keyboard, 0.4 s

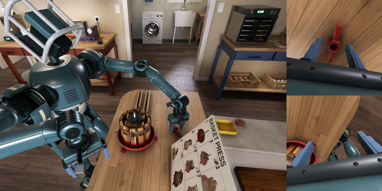R -196 500 261, 1 100 0, -83 1 -55, 106. L 183 689 571, 0 100 0, 94 0 34, 58. Base. Camera 1504, -1 61 80, 100 2 0

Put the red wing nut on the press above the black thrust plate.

L> f7 s1
